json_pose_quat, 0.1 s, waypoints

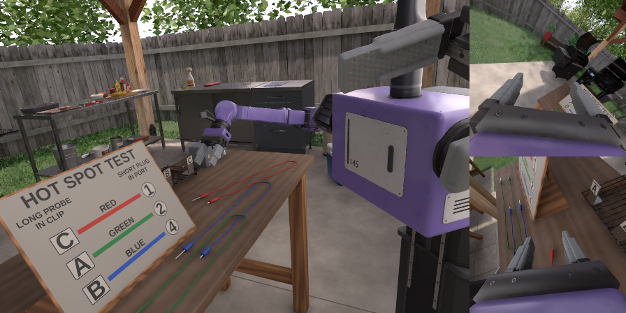R 433 -459 153, 57 48 -66, 59 -80 -7, 56. L 449 428 472, 97 -12 -21, -3 -93 37, 94. Base. Camera 596 587 515, -24 -92 -32, -96 28 -9
{"right": {"position": [0.433, -0.459, 0.153], "rotation": [0.160, -0.870, -0.270, -0.379], "gripper": 0.056}, "left": {"position": [0.449, 0.428, 0.472], "rotation": [0.159, 0.772, 0.103, 0.607], "gripper": 0.094}, "base": [0.000, 0.000, 0.000]}

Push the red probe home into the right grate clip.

{"right": {"position": [0.443, -0.500, 0.100], "rotation": [0.098, -0.901, -0.213, -0.365]}, "left": {"position": [0.448, 0.428, 0.472]}, "base": [0.000, 0.000, 0.001]}
